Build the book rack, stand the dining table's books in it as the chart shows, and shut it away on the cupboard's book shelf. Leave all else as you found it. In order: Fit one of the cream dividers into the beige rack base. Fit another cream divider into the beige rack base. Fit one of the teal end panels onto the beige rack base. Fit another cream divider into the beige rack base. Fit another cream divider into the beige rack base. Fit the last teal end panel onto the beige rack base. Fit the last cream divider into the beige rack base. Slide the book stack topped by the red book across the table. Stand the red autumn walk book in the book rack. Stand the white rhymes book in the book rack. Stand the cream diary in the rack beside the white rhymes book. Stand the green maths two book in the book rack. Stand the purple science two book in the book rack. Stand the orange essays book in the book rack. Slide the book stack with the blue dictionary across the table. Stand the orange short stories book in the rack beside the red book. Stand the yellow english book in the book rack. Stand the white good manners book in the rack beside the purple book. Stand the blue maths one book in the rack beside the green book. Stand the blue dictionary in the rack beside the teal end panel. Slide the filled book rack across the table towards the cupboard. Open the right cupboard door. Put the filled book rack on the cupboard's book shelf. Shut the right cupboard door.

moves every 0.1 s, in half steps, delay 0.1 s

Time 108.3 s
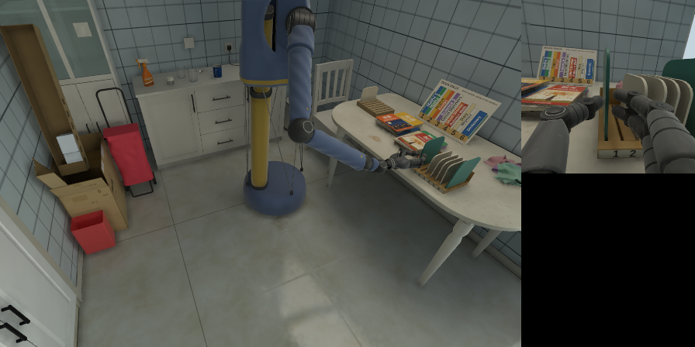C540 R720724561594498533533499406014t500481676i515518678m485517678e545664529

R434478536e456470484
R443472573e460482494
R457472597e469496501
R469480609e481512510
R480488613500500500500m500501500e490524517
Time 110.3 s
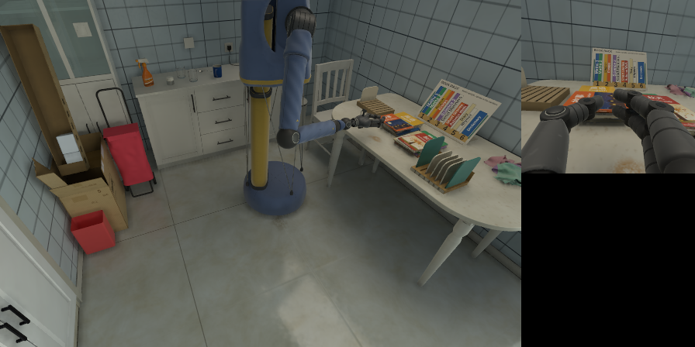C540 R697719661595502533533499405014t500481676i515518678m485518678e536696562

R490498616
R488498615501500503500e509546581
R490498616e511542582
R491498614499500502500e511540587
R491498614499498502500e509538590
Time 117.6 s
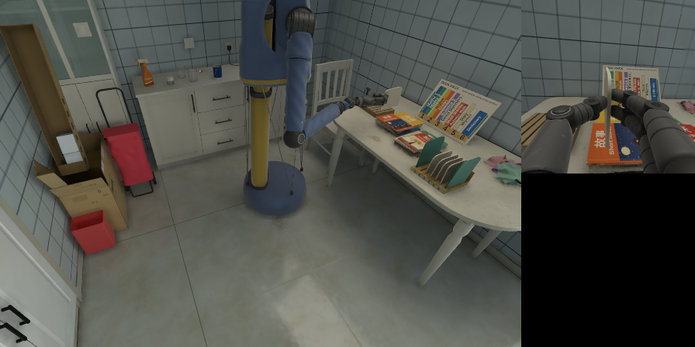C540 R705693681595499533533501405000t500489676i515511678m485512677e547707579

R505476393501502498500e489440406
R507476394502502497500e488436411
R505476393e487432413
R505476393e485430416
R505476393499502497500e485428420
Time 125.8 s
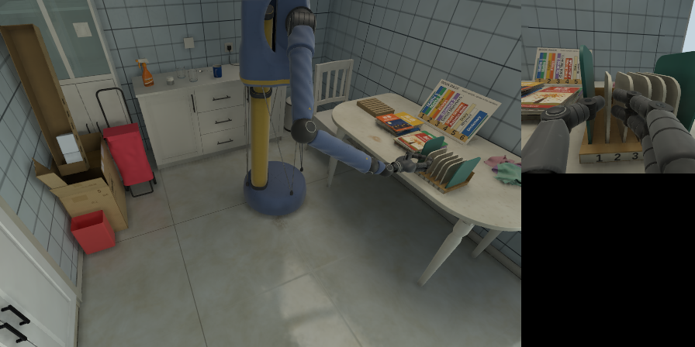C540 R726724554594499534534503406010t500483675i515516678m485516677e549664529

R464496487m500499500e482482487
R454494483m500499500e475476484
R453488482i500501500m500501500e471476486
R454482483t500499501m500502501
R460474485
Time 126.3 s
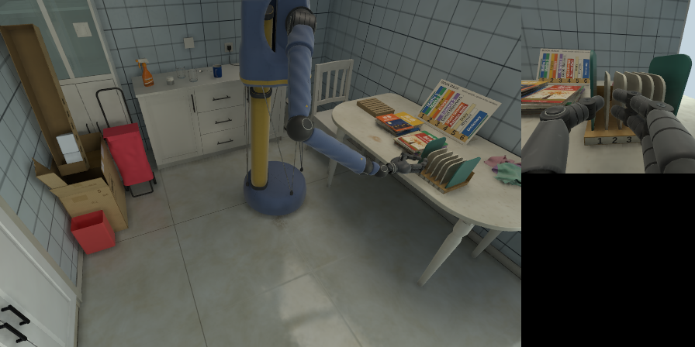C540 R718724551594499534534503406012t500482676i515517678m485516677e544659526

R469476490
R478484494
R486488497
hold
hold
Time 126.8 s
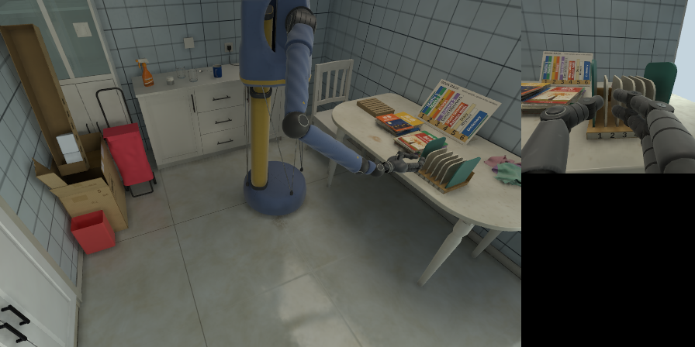C540 R710719548594499534534503406014t500481677i515517678m485517678e538653523

R496496503
R497496501
hold
hold
hold
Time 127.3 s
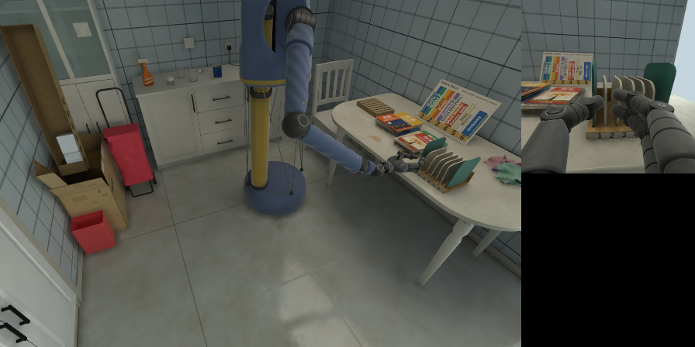C540 R710719547594498534534503406014t500481677i515517678m485517678e538653523

R488494521488490498500t500492500i500508500m500508500
R479490537475480495500t500483500i500517500m500517500
R476486542469476494500t500477500i500523500m500523500
R475488544471474495500t500474500i500526500m500525500
R477486545471474495500t500474500i500527500m500527500
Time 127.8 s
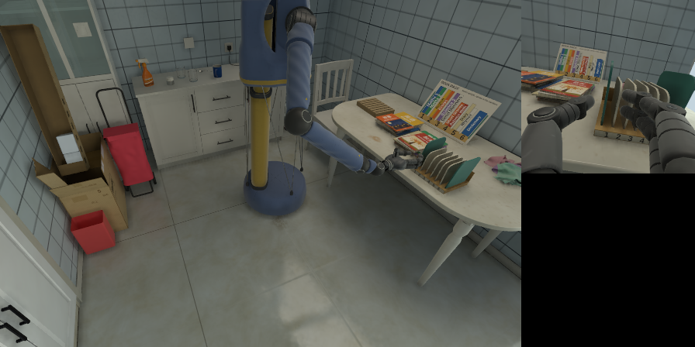C540 R707719553590501544544489411045t500465677i515532678m485533678e540646519

R477488545470474497500t500481500i500520500m500520500
R477486545469474494500
R477486545469474494500
R477486545471474495500
R477488545470474497500
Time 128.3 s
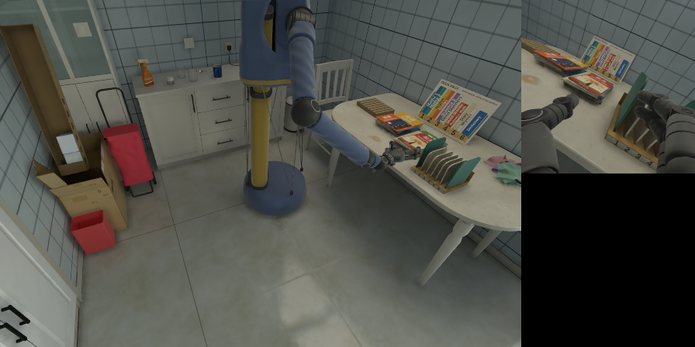C540 R700716566577512562562462431099t500439677i515560678m485560678e545632512

R477488545470474497500
R480486544471474495500
R483486543471474495500
R487488543470474497500
R495488541470476497500
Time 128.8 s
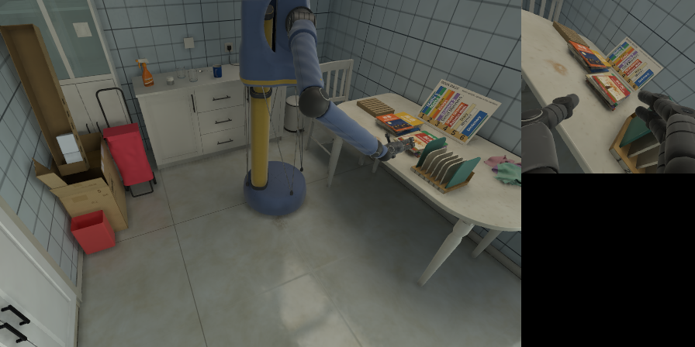C540 R695714577563527573572444459099t500438677i515560678m485560678e551618508

R501488539471474495500
R506490533471472495500
R510490531473472494500
R514490528476472493500
R516492525476470493500
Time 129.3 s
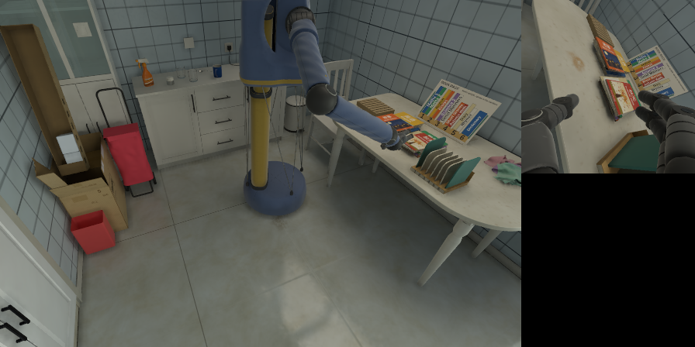C540 R696713587547543577574433491099t500438677i515560678m485560678e558615507

R521490523475468495500
R525492525475470495500
R527492525476470493500
R527494525474470492500
R534492521474470492500
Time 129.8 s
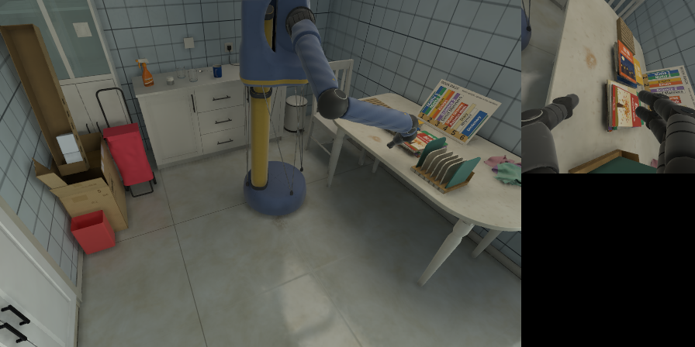C540 R702713593530556577567430525099t500438677i515560678m485560678e571621510

R534492521475470495500
R535494524475470495500
R535494524476470493500
R535494524474470492500
R533494523474470492500
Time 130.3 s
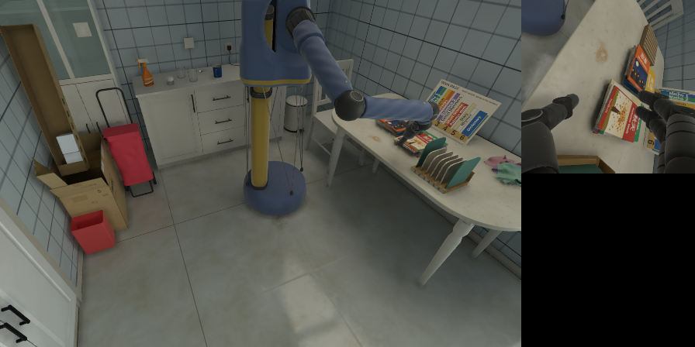C540 R710712598514571569551435556099t500438677i515560678m485560678e590626516

R533494523473470494500
R533494523475470495500e586494535
R535494524476472493500
R533494523474472492500
R532494525474470492500e581486539
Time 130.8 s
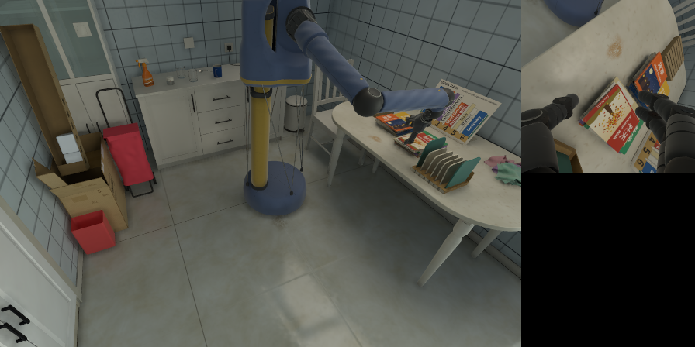C540 R719712603503584555528447580099t500438677i515560678m485560678e611626524

R532494525476470493500e583464536
R532494525476472493500e578452533
R528492520478476494500e567456531
R517494514484484496500e547466522
R507496508492492498500e525480512
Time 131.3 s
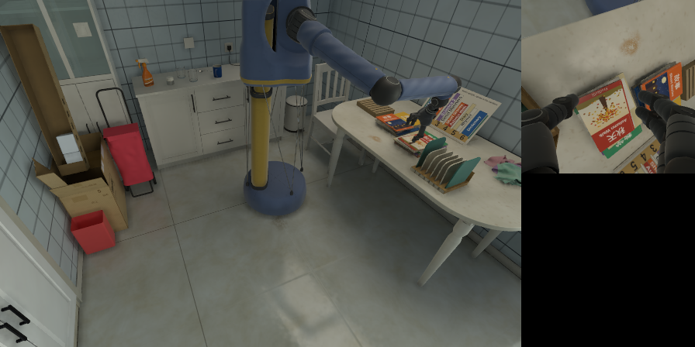C540 R727712608497593537504463593099t500438677i515560678m485560678e630617533

Re509494505
hold
hold
hold
hold
R512496511490488497500e536472518
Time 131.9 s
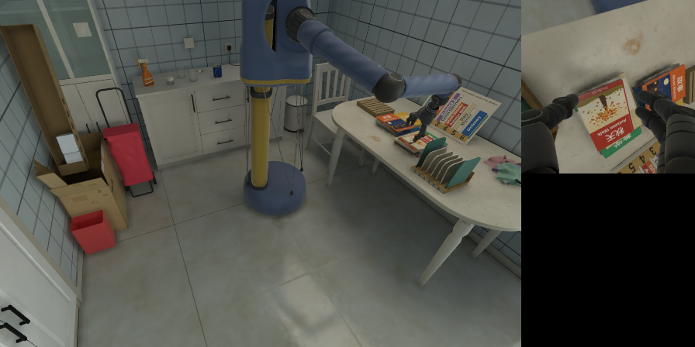C540 R728712608497594535502465594099t500438677i515560678m485560678e633614534

R525496521481476494500e564444534
R534492529474470492500e576436548
R534494526474470492500e573434550
R532494525475470491500e570428551
R529494521477470492500e566430553
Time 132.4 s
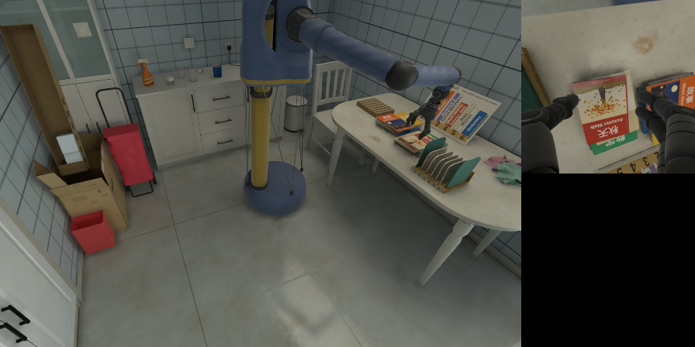C540 R734712612496598520482479596099t500438677i515560678m485560678e646601542

R526492519479474493500e557442553
R521494516482480495500e543466545
R513496514486486497500e532486537
R508498509490490497500e519500522
R505496507495494497500e513500514
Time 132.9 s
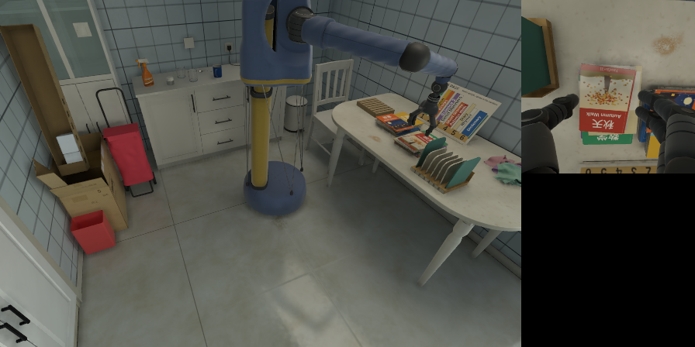C540 R740711616499600504462496592099t500438677i515560678m485560678e659588553

R500498504
hold
hold
hold
hold
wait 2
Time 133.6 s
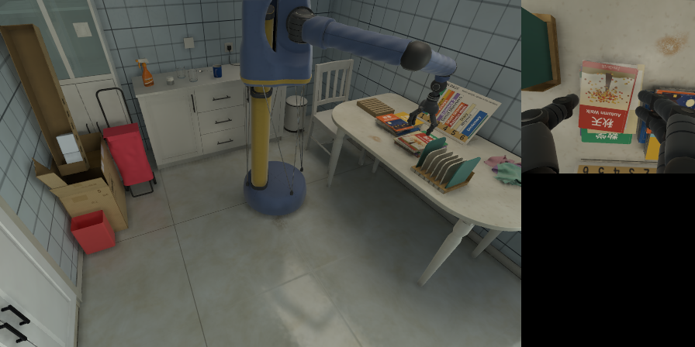C540 R742711617500600501459499591099t500438677i515560678m485560678e660588555

R497498501
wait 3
R535506520500502496500
R573516537501504494500
R590522548502504492500
R593520548503504490500
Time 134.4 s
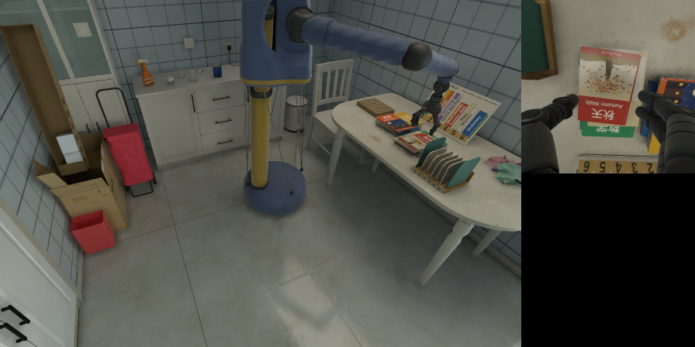C540 R751714621502600502460499592099t500438677i515560678m485560678e664590560

R591520547503504490500e544522573
R589518546503504490500
R589516546504506489500
R590520544504506489500
R590520544504504489500
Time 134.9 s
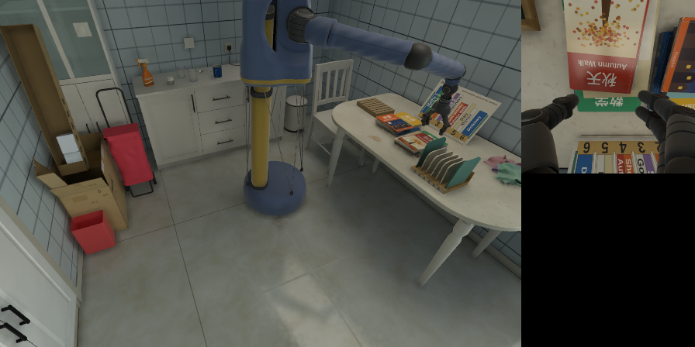C540 R775720633509599505465498594099t500438677i515560678m485560678e675596579

R591522547501504489500
R587526545501506489500
R581534543502506488500
R555544529
R530554517
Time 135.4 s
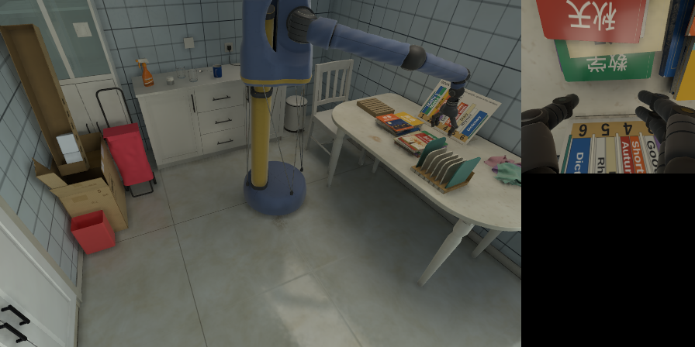C540 R796728643516598508468498595099t500438677i515560678m485560678e684605605

R509564508
R501562503
R486548497
R473528491
R462512486
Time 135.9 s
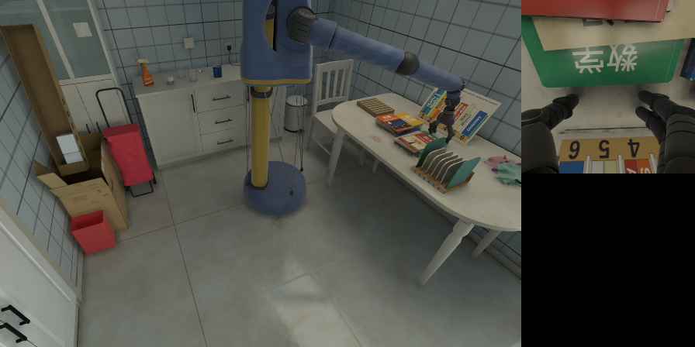C540 R799744645518598508468498595099t500438677i515560678m485560678e685616617

R453504482500500500500e489498446
R443504479497500505500
R432504473493500512500
R427504470493500517500t500499499
R422504467492500518500
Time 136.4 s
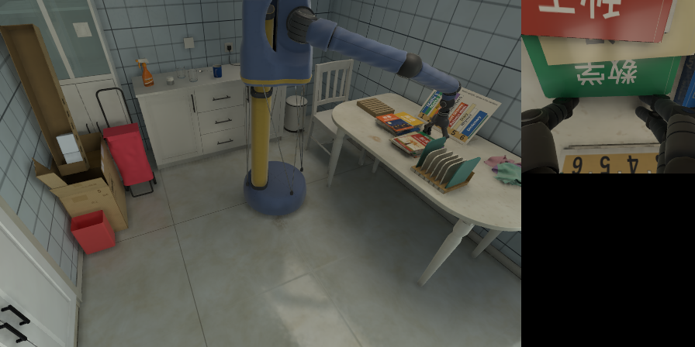C540 R789744640515599506469499595100t500439677i515561678m485560678e681613602

R420504466494500515500
R420504466494500510500
R418504465i500498500
R417504467e469496432
R418504465i500498501e466494430
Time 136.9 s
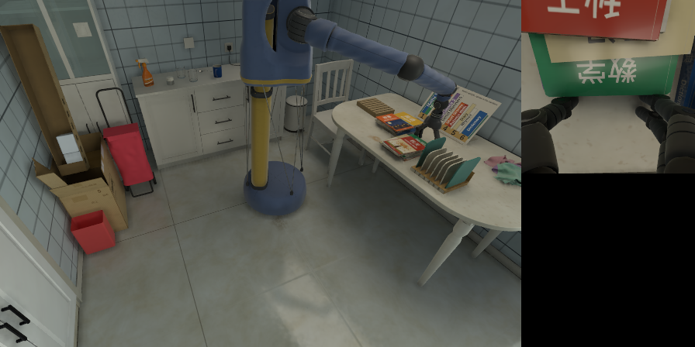C540 R768745631506600502469500595100t500438676i515561678m485560678e676611587

R422504467i500498501
R432504471t500499501
R446504478i500497501
R467504486
hold
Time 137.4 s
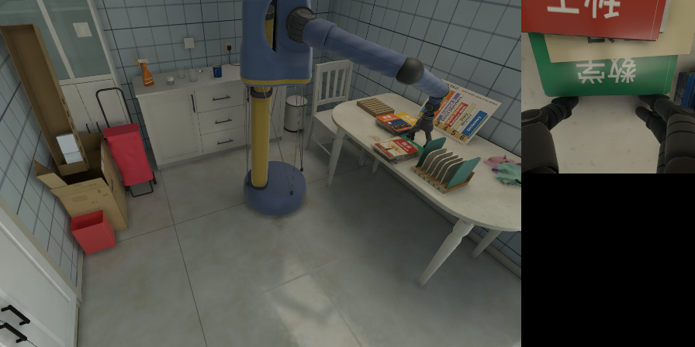C540 R753744624506600502469500595100t500438677i515561678m485560678e668609570

hold
R491504500
R492498498i500497500
R497462501
R501420503t500494500i500502500m500505500
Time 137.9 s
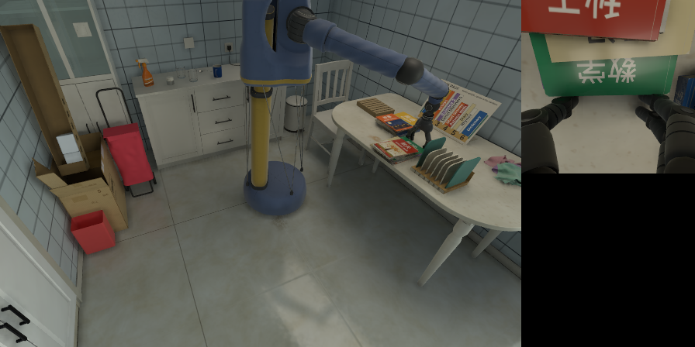C540 R753744624505600502469500595100t500438677i515560678m485560678e667609569

R494392499t500485499i500514500m500514499e497446480
R474396492t500483500i500523500m500518500e486444467
R445426476501498503500t500477500i500526500m500524500
R419456464500498504500t500487501i500517499
R406476454m500509499
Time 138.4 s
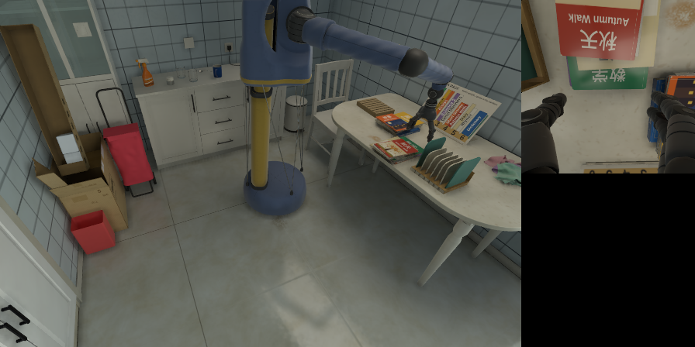C540 R745722620505600501468500595151t500413677i515587679m485586679e663596559

R404480455500498504500t500495499
R400482453t500497499i500501500m500501500e438490435
R399482455500498504500e433484435
R402482454500500504500
R404484455500500504500
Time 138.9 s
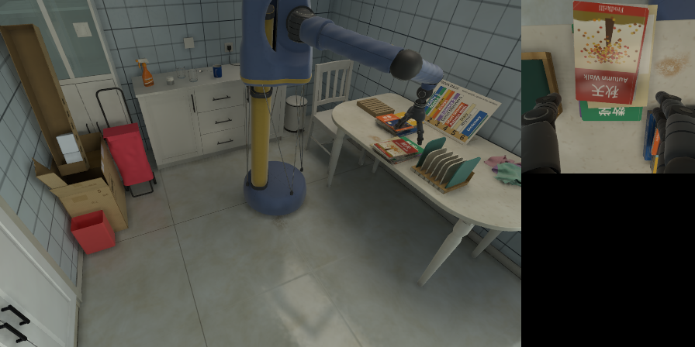C540 R721717607503600501467500594152t500408677i515591678m485591678e646592540

R417482460500498504500
R432486471
R452490480500500504500
R467492486
R480494491
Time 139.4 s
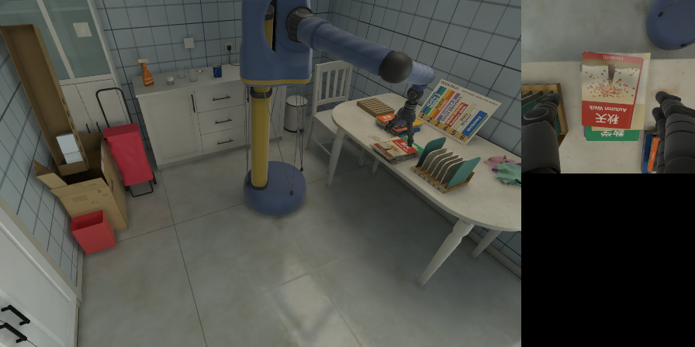C540 R703714598501600501466499594152t500408677i515591678m485591678e631590528

R488496498
hold
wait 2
Rt500498499i500501499m500502499
Rt500491495i500509495m500509495
Rt500482488i500519489m500519489
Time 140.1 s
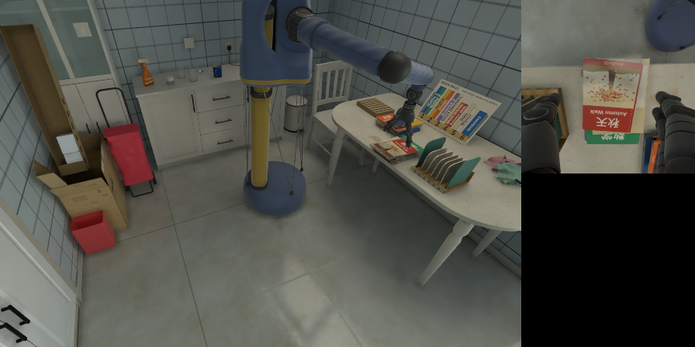C540 R701714597500600501467499594152t500408676i515591678m485591678e628590526

Rt500478483i500524485m500523485
Rt500481485i500519487m500519487
Rt500490491
Rt500496496i500505496m500505496
hold
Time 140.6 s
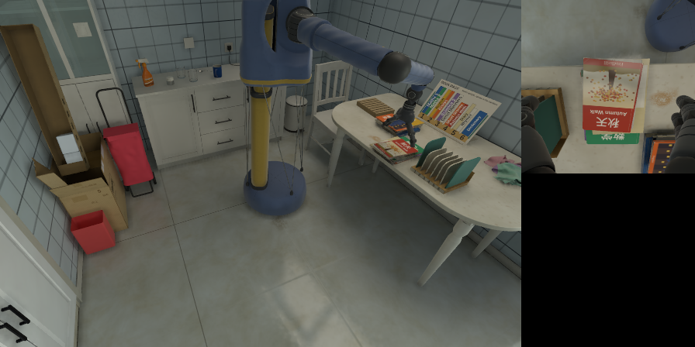C540 R701714597500600501467499594152t500382658i515617662m485617662e628590526

hold
R515532513e522510515
R531568522498502499500
R535580524497504501500
R526570519498504499500
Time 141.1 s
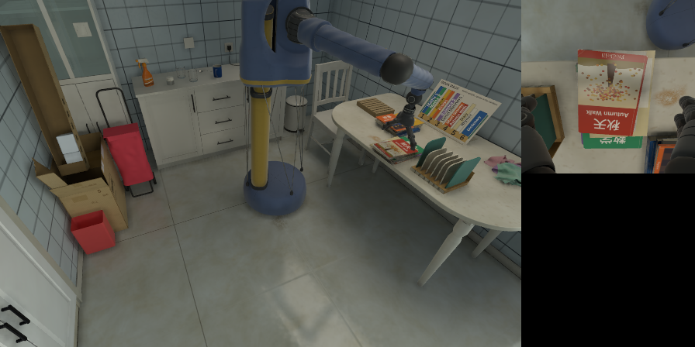C540 R704721599500600501467499594152t500381656i515618660m485619660e633593530

R513554510
R502540505
R497520501
hold
hold
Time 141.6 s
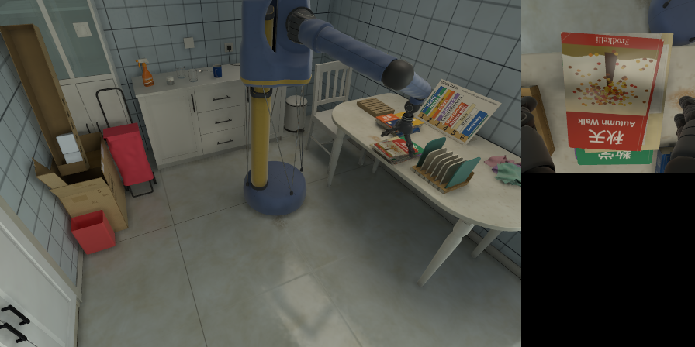C540 R708735601500600500469500595152t500381656i515618660m485619660e638600535

Rt500504504i500495502m500495502
Rt500512510i500487508m500487508
Rt500511510i500488508m500487508
Rt500511509i500489508m500489508
R498498503t500511508i500487509m500488509
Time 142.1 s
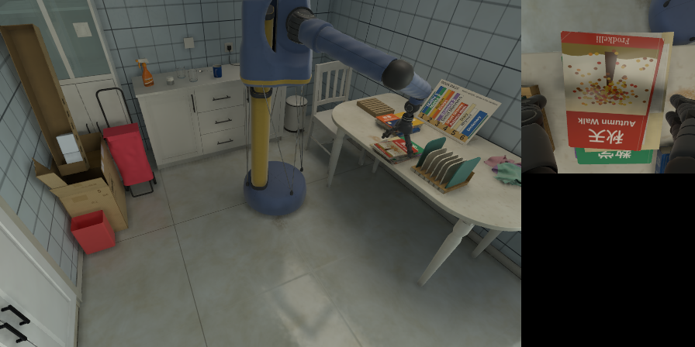C540 R708735601500600500469500595152t500392666i515607668m485607667e638600534

Rt500513508i500487508m500489507
Rt500512507i500487507m500487507
R499496502t500510504i500488504m500487504
Rt500508502i500489502m500490503
Rt500506501i500487501m500489501
